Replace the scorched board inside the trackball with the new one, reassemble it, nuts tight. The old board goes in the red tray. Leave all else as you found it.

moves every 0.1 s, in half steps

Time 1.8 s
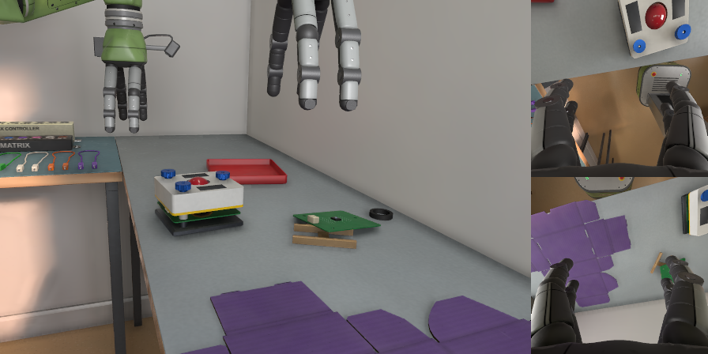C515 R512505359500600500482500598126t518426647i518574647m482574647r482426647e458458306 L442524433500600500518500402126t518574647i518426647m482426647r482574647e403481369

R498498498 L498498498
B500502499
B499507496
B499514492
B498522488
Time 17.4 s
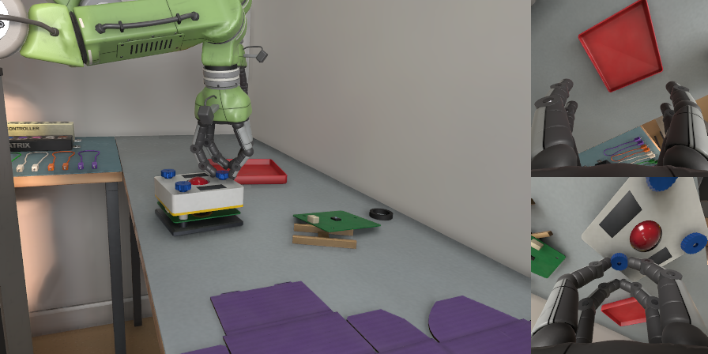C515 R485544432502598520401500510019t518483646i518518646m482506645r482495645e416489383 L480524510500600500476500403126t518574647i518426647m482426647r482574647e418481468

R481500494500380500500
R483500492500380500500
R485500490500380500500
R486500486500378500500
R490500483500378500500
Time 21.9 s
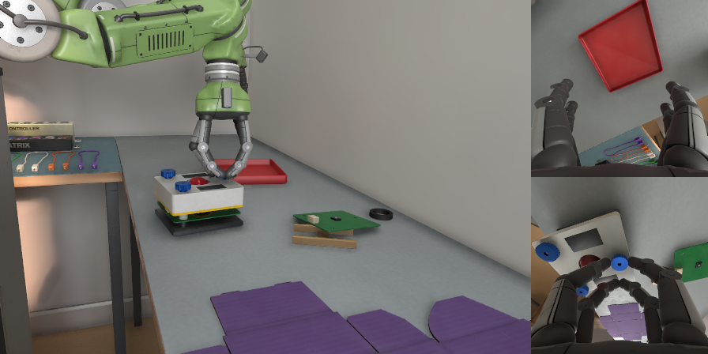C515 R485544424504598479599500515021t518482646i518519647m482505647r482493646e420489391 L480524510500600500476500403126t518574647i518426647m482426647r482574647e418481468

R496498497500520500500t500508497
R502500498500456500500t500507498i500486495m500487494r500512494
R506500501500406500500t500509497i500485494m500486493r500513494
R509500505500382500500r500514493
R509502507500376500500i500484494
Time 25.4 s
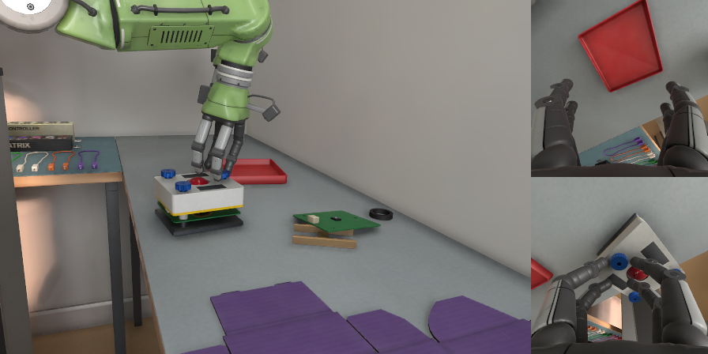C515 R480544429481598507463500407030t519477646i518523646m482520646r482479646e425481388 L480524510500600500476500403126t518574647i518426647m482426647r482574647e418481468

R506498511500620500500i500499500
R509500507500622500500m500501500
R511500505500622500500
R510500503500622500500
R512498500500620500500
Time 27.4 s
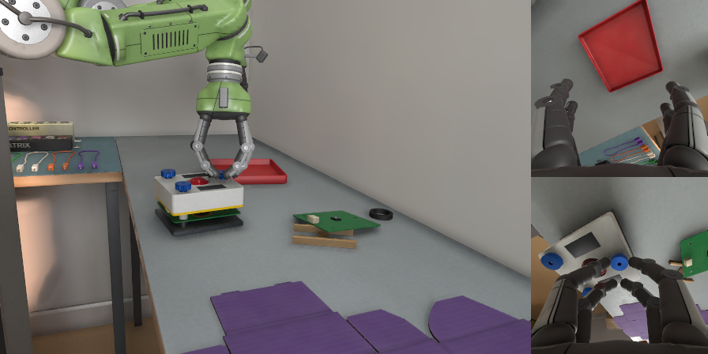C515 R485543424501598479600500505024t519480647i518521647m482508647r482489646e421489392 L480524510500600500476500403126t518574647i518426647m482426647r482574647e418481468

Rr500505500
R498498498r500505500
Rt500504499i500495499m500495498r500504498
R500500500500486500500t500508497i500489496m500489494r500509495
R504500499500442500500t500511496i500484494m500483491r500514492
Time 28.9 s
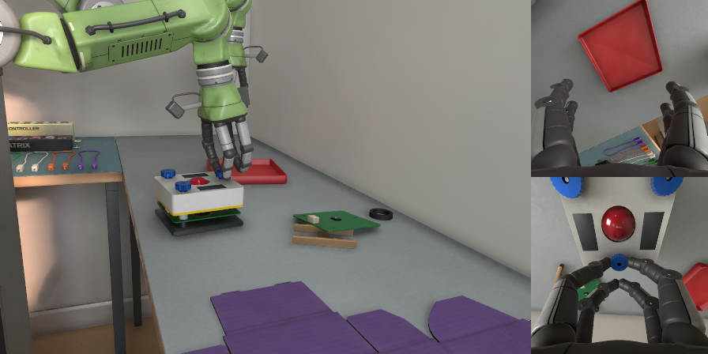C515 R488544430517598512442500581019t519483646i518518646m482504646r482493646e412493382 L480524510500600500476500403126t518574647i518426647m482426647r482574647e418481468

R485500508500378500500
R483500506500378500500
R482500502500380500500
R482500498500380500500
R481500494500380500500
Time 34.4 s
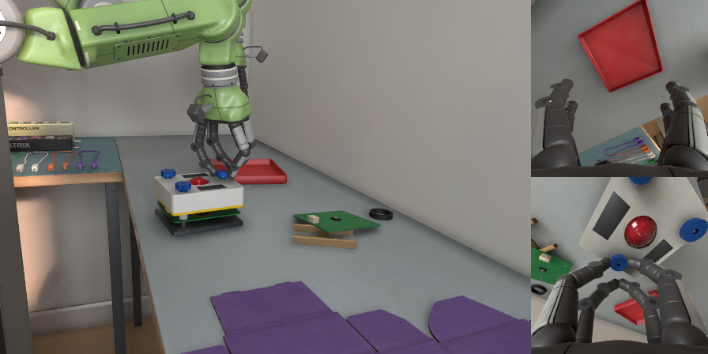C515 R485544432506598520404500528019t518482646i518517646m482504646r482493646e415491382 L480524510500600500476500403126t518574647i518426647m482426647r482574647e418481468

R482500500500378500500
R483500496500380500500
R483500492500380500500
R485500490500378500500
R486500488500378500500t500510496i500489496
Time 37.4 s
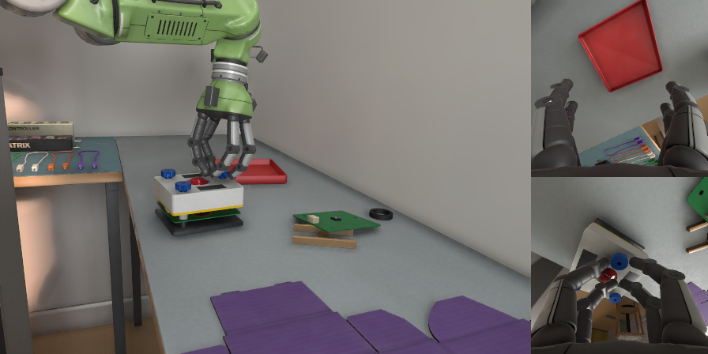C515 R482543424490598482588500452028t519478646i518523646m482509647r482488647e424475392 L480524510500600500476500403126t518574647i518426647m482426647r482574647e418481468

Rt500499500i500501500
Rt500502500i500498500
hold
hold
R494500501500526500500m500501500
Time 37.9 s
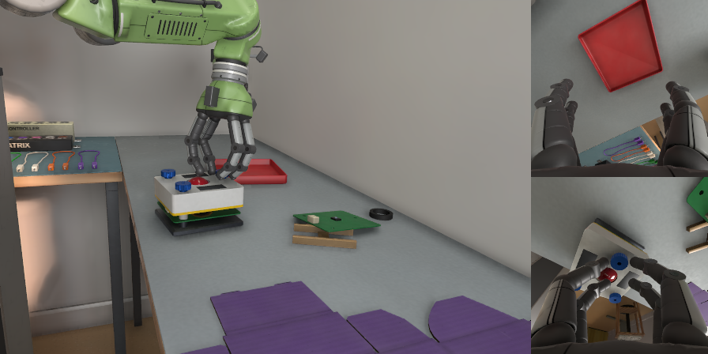C515 R482543424490598482588500452028t519478646i518522646m482521647r482478647e424475392 L480524510500600500476500403126t518574647i518426647m482426647r482574647e418481468

R490500503500574500500
R489498507500608500500
R489498509500620500500e509508489 Le500502500
R491498511500620500500
R496498513500622500500
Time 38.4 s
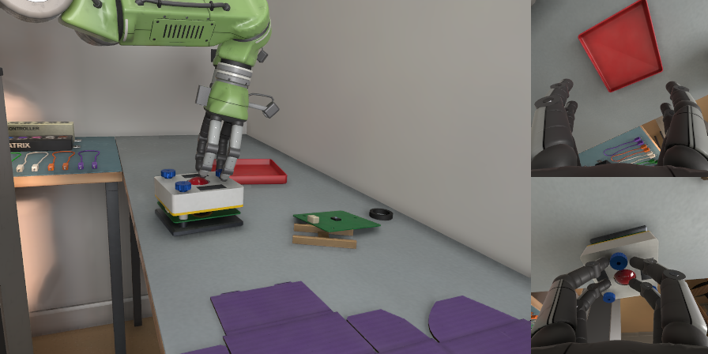C515 R480543427480598496517500402028t519478646i518522646m482522647r482478647e426477390 L480524510500600500476500403126t518574647i518426647m482426647r482574647e418481468

R498500514500622500500
R502500512500622500500
R506498511500622500500t500504500i500496500m500495500r500505500
R509498509500622500500
R511500507500622500500t500501500i500496500m500495500r500505500
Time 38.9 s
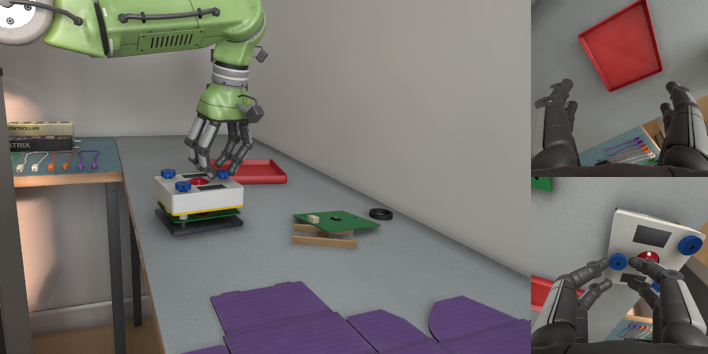C515 R482543431487598517419500441023t519480647i518520646m482519647r482481647e421485385 L480524510500600500476500403126t518574647i518426647m482426647r482574647e418481468

R510500503500622500500t500498500i500496500m500495500r500505500
R510500501500622500500i500496500m500495500r500505500
R512498498500622500500i500495500m500495500r500505500
R513498494500622500500i500501500m500494500r500505500
R511498493500622500500i500501500m500494500r500505500
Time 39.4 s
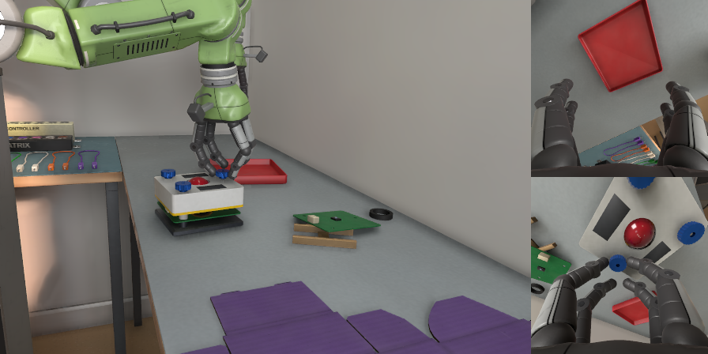C515 R486543431509598518411499547023t519478647i518517647m482512647r482488647e413491382 L480524510500600500476500403126t518574647i518426647m482426647r482574647e418481468

R509500489500622500500m500494500r500506500
R506500487500622498500m500494500r500506500
R503498492500568498500t500502499i500495498m500497498r500503498
R496500501500474500500t500506498i500489496m500492495r500507495
R493500507500404500500t500510497i500484494m500487493r500512493
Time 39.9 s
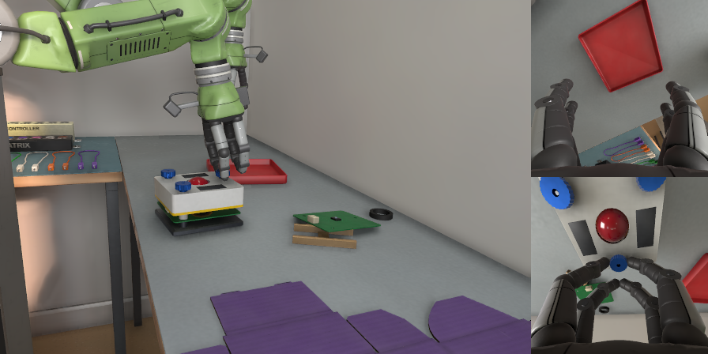C515 R488543430519598509457500590021t519480646i518517646m482506646r482493646e411492382 L480524510500600500476500403126t518574647i518426647m482426647r482574647e418481468

R489500507500380500500i500484494m500487493r500513493
R487500506500378500500t499508497r500513494
R485500506502378500500
R484498504502376502500m500488494
R484498504500376502500
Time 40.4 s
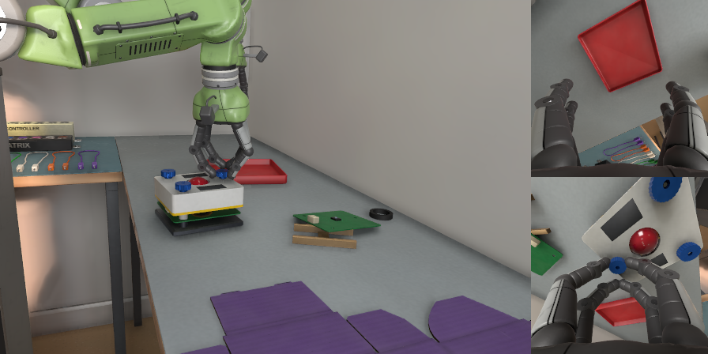C515 R484544431500598521400500502018t519481645i518515646m482505645r482494645e416490382 L480524510500600500476500403126t518574647i518426647m482426647r482574647e419481468

R484498500500376500500
R484496498502376500500
R483496494502376502500t500509497i500491496
R483498492500376502500t500510497i500497499
R484498488500378500500i500500501m500487494
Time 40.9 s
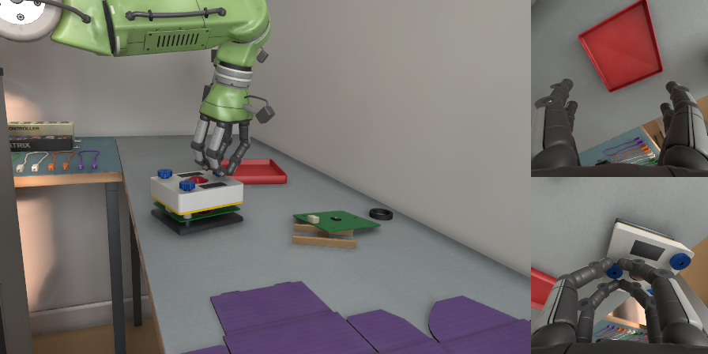C515 R481544430482598509454500411003t519485644i518504642m482505645r482494645e424483387 L480525510500600500476500403126t518574647i518426647m482426647r482574647e418481468

R490498483500378500500t499505499i500497499r500514494
R492500483500378502500t499504499i500495498m500486494
R494500485500400502500t499504499m500485494r500515494
R495500493500446500500i500496499
R494500497t499502500m500484493r500516493
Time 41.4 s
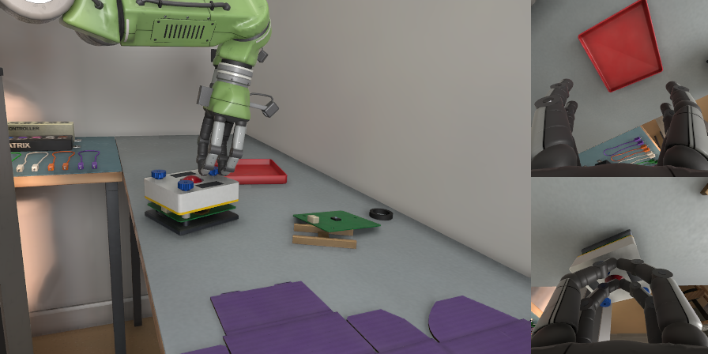C515 R481544426482598492540500408000t519491643i518503642m482505646r482494646e426477391 L480524510500600500476500403126t518574647i518426647m482426647r482574647e418481468

Ri500495499r500517493
R498498498500500500500t499502499
Rt500502499i500494498r500516492
Rt500503499m500485492
Rt500503499r500515492
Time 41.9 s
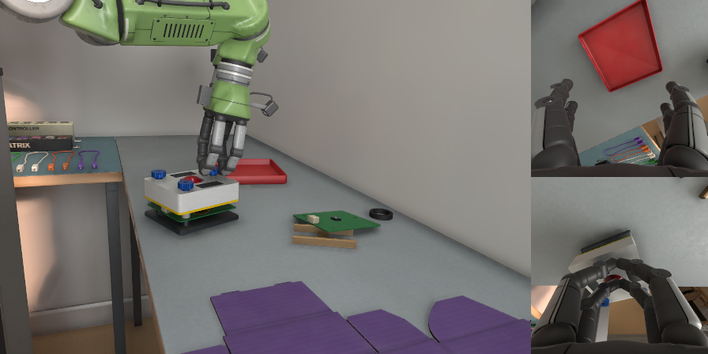C515 R481543426482598491541499409000t519491644i518503643m482505647r482495647e426477391 L480524510500600500476500403126t518574647i518426647m482426647r482574647e418481468

hold
Rt500502499i500496498m500487493r500513493
Rt500501500i500498499m500490494r500510494
Rt500499501i500503501m500499497r500501497
Rt500497502i500508503m500508500r500492500
Rt500496503i500509504m500510501r500490501
hold
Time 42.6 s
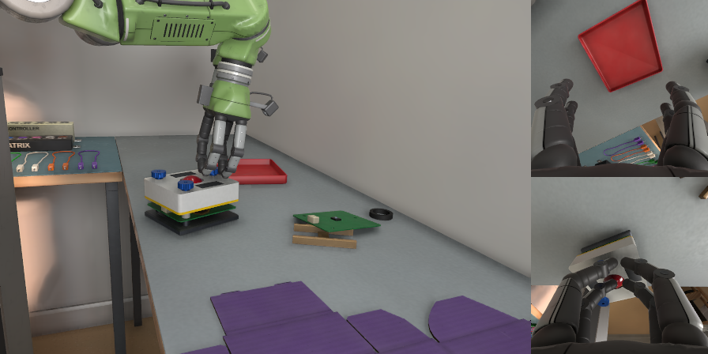C515 R481543426482598491541500409004t519491645i518511646m482513646r482487646e426477391 L480524510500600500476500403126t518574647i518426647m482426647r482574647e418481468

Ri500503501m500503501r500497501
Rt499495502
R496494499t499495503m500499500r500501500
R498482496t499493503i500502500m500500499r500500499
R498472500500508500500t500487502i500507500m500506500r500494500
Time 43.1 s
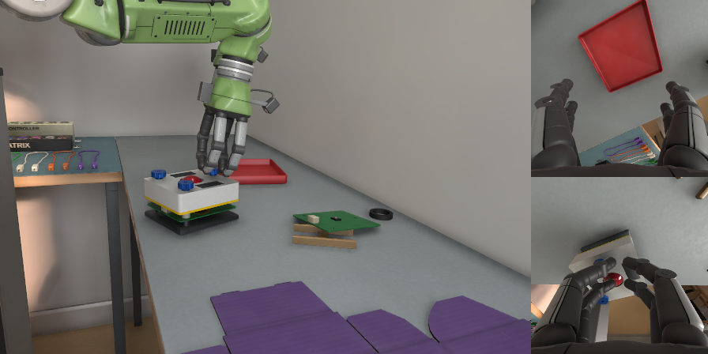C515 R481541425482598491540500409011t518487647i518513647m482515646r482485646e426476391 L480524510500600500476500403126t518574647i518426647m482426647r482574647e418481468

R495464505500520500500t500482501i500510500m500510500r500490500
R489472509500544500500t500484499m500508500r500492500
R488484516500574500500t500497499i500505500
R485496522500596500500t500504499m500501500r500499500
R487498524502602502500t500506499
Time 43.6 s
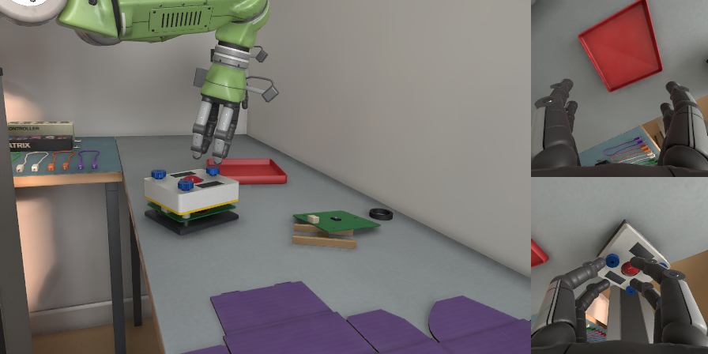C515 R478537430480598503481500402032t518475647i518523647m482523646r482477646e425478389 L480524510500600500476500403126t518574647i518426647m482426647r482574647e418481468

R487498524502604502500
R489498522500604500500
R490498519500592500500
R494500513502574500500
R497500508502548500500
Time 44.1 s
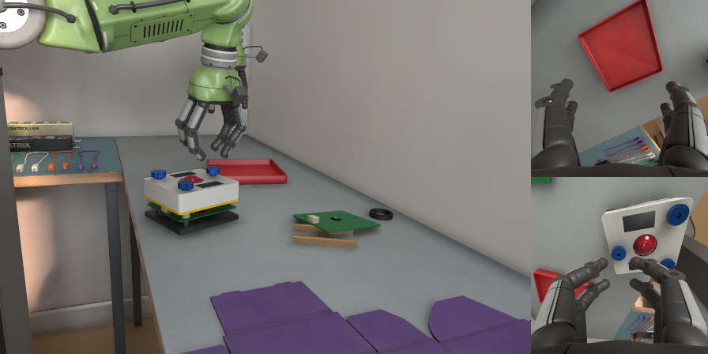C515 R477536436489598518416500445030t518477646i518523647m482523646r482477646e419486386 L480524510500600500476500403126t518574647i518426647m482426647r482574647e418481468

R498498502500522500500
hold
hold
R498502500
R498512500
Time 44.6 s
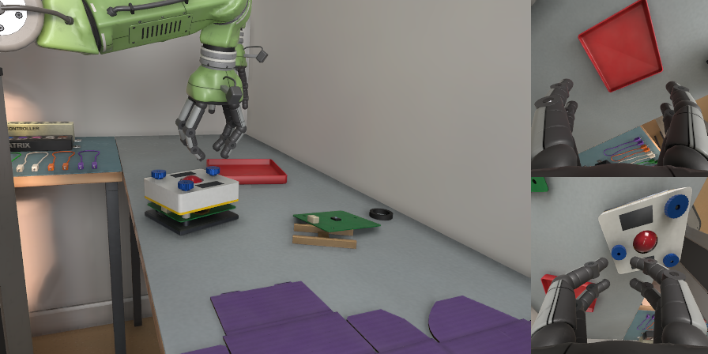C515 R477537436490598518414500450030t518477646i518523647m482523646r482477646e418487385 L480524510500600500476500403126t518574647i518426647m482426647r482574647e418481468

R500522500
R500526500
R500522498t500502500i500497500m500498500r500502500
R498518498t500504500i500495500m500495500r500504500
R498514498i500495500r500504500
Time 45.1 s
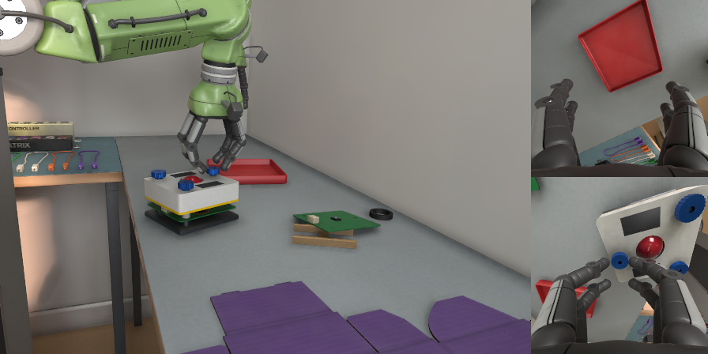C515 R477543436489598518414500449024t518480646i518520647m482520646r482479646e418488385 L480524510500600500476500403126t518574647i518426647m482426647r482574647e418481468

R498506498t500504500i500495500m500495500r500505500
Rt500504500i500500499m500495500r500504500
Rt500504500i500500499m500495500r500505500
Rt500499500m500495500r500505500
Rm500495500r500505500
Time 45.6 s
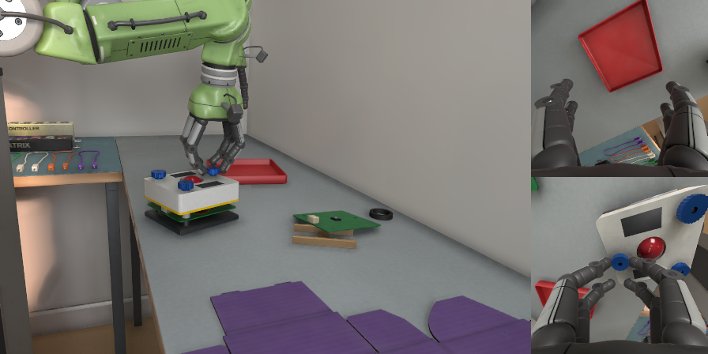C515 R478544436490598518414500449023t518482647i518521646m482513647r482486646e418488385 L480524510500600500476500403126t518574647i518426647m482426647r482574647e418481468

Ri500500501m500495500r500505500
Rm500495500r500505500
Ri500501500m500495500r500505500
Ri500500499m500495500r500505500
Rm500496500r500505500
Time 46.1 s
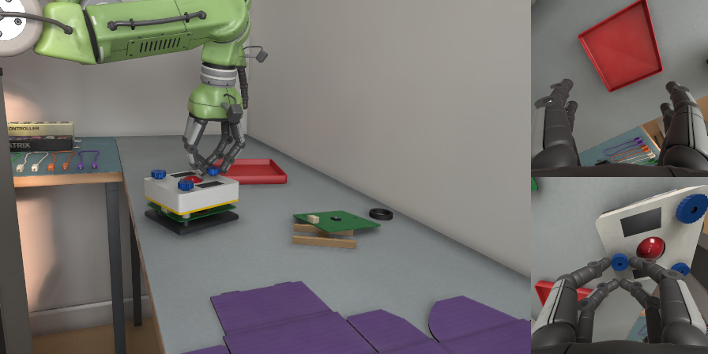C515 R477544436490598518414500449024t518481646i518521646m482507647r482493647e418488385 L480524510500600500476500403126t518574647i518426647m482426647r482574647e418481468

Rt500504499i500492498m500495497r500505497
Rt500502500i500498500m500497499r500503499
R496500499500492500500i500501501
R493500495500450500500t500503499i500496499m500494498r500506498
R491500491500406500500t500507497i500489496m500488494r500512494
R490498487500386500500t500510496i500485494m500484492r500516492
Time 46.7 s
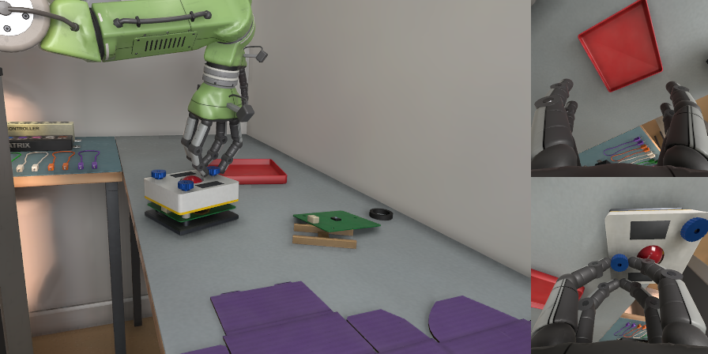C515 R476544435484598513436500423021t518483646i518519646m482506647r482494646e420486387 L480524510500600500476500403126t518574647i518426647m482426647r482574647e418481468

R492498485500380500500
R494498485500380500500
R498498484500380500500i500487496
R500498484500380500500
R504498485500380500500
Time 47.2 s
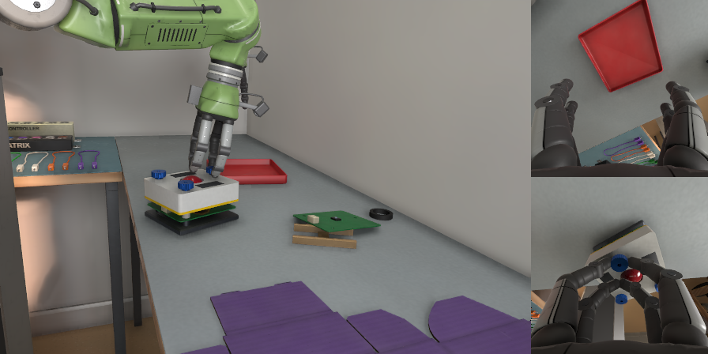C515 R476544431481598492539500408019t518483646i518518646m482505646r482494646e424479392 L480524510500600500476500403126t518574647i518426647m482426647r482574647e418481468

R506500487500380500500
R509498491500388500500
R505492495500428500500
R501488496
R498490498
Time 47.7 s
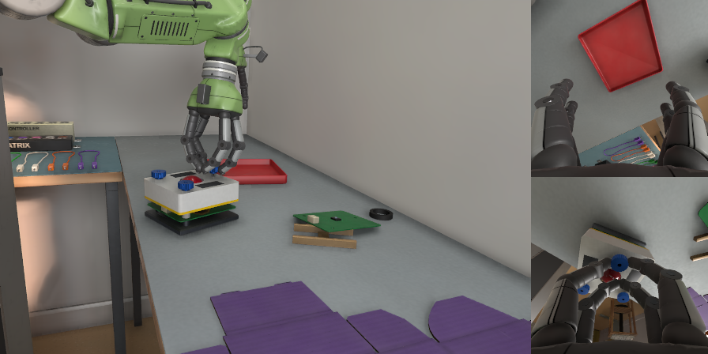C515 R478543429492598481592500460019t518483646i518518646m482505646r482494646e422476394 L480524510500600500476500403126t518574647i518426647m482426647r482574647e418481468

R498496498500500500500
hold
hold
hold
R498478498500502500500
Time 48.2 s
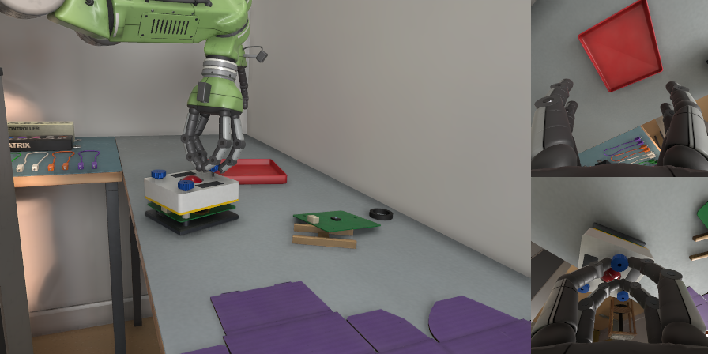C515 R478542429492598480592500460019t518483646i518518646m482505646r482494646e422475394 L480524510500600500476500403126t518574647i518426647m482426647r482574647e418481468

R497460492500510500500e499476496 Le500502500
R494462467502544500500
R488476437500582500500
R486490421500604500500
R490496421500612500500
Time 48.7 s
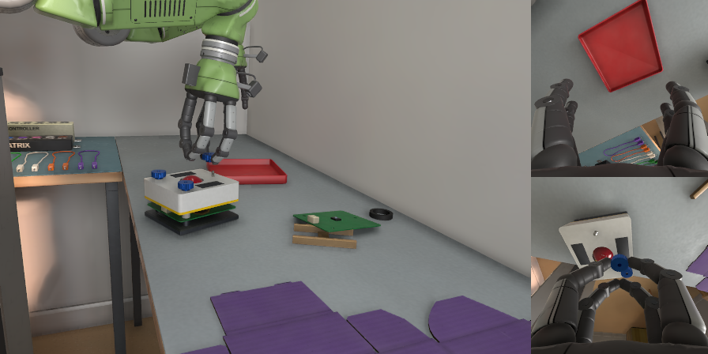C515 R476535416483598490552500415019t518483646i518518646m482505646r482494646e420475386 L480524510500600500476500403126t518574647i518426647m482426647r482574647e418481468

R492498422498612502500
R494498424498612502500
R496500424498612500500
R500500423498612500500
R502500423498610500500
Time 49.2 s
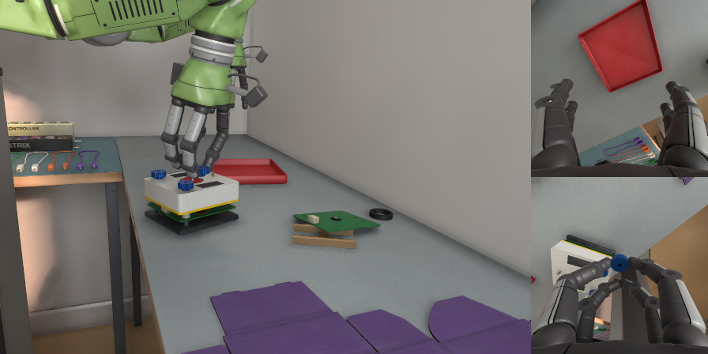C515 R475535396482598510453500412019t518483646i518518646m482505646r482494646e413482374 L480524510500600500476500403126t518574647i518426647m482426647r482574647e418481468

R504500421500610500500
R506506419500610500500
R508514420498608502500
R508542434498588502500
R506570453498562500500
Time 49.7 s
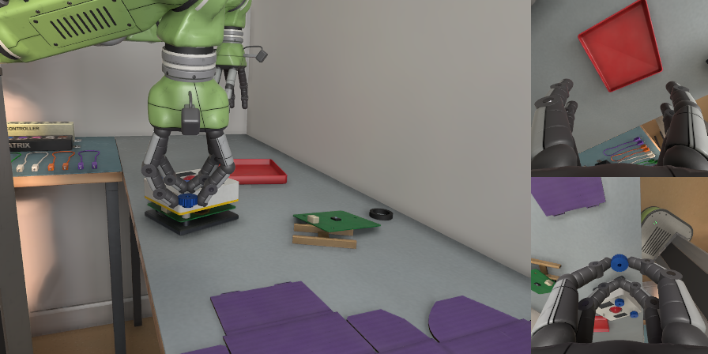C515 R478541377496598521401499483019t518483646i518518646m482505646r482494646e405490367 L480524510500600500476500403126t518574647i518426647m482426647r482574647e418481468

R503586473498534500500
R501588490
R498576500
R498556502
R498534502
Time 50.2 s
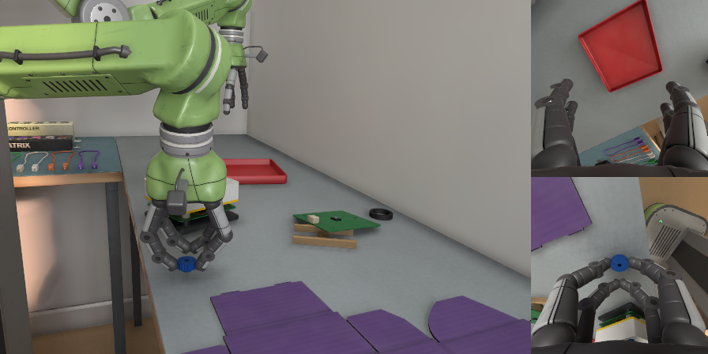C515 R479560375497598521400499493019t518483646i518518646m482505646r482494646e403495367 L480524510500600500476500403126t518574647i518426647m482426647r482574647e418481468

R496520501t500507498i500490497m500488495r500512495
R498510500500500498500t500502499i500497499m500496498r500504498
Rt500499500i500501500m500501500r500499500
R498502500t500498500i500501500m500501500r500499500
Rt500498500i500502500m500502500r500498500
Rt500497500i500503500m500502499
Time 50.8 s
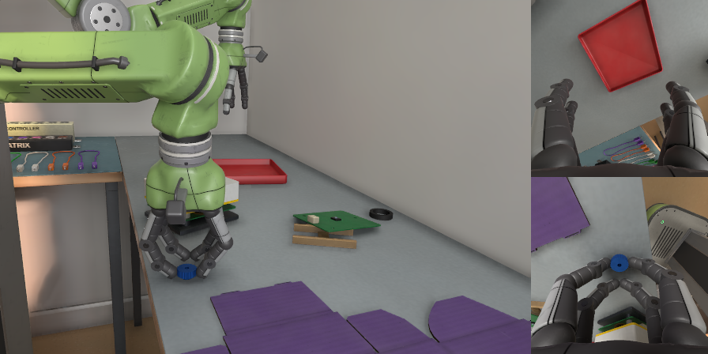C515 R479562375498598521400500493022t518481646i518520646m482507647r482492647e403496367 L480524510500600500476500403126t518574647i518426647m482426647r482574647e419481468

Rt500494500i500507500m500507499r500493499
Rt500490501i500510501m500514500r500486500
Rt500489501i500511501m500515500r500486500
Rt500491501i500509501
R496488501t500493501i500507501m500505500
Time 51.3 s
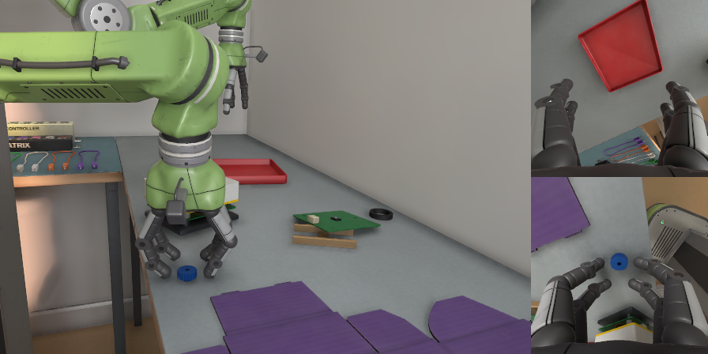C515 R479562375498598521400500493042t518471646i518529646m482522646r482478646e403496367 L480524510500600500476500403126t518574647i518426647m482426647r482574647e419481468

R496468501t500502501i500498501
R498442500
R496424502500504500500t500505500i500495500
R495414511500520500500i500498499m500499500r500501500
R493412523500540500500t500505498i500493498m500493498r500508498
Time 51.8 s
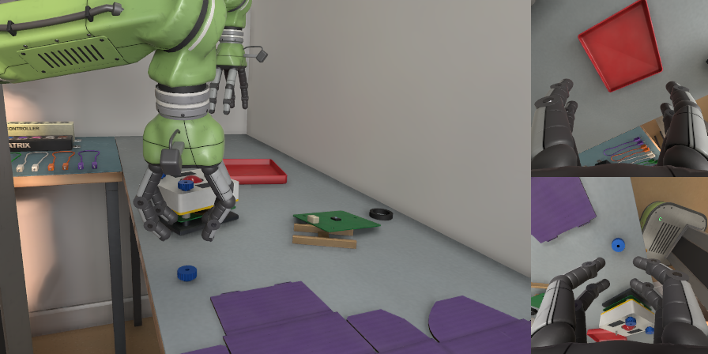C515 R478547376500598521400500499038t518473647i518527647m482524646r482477646e402494367 L480524510500600500476500403126t518574647i518426647m482426647r482574647e418481468

R491428538502564502500t500504499i500497500m500498500r500502500
R488456550502588502500t500505500i500493501m500497501r500504501
R487480554500602502500i500497501m500498501r500502501
R485494552500606500500t500504500i500495500m500497500r500503500
R482498551502606500500t500504500i500496500m500497500r500502500
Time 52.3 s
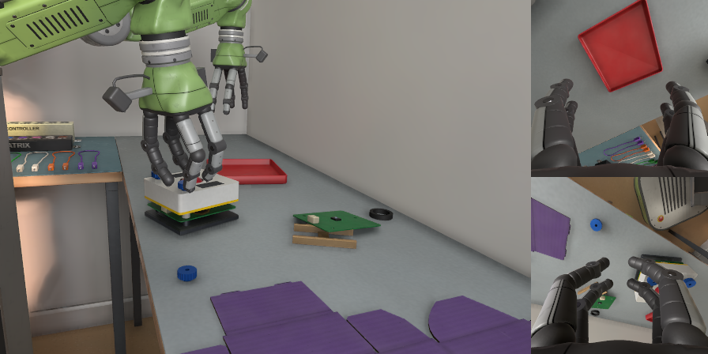C515 R476536388515598514429500570024t518480646i518520647m482519646r482482647e393495368 L480524510500600500476500403126t518574647i518426647m482426647r482574647e419481468

R478500551502606500500t500501500i500498500m500499500r500502500
R476500549502608500500t500504499i500493498m500493498r500508498
R474500548502608500500t500502500i500499500m500499500r500501500
R474498548502606500500t500502500i500496499m500497499r500503499
R472498548500606500500t500506498i500491497m500492497r500507497
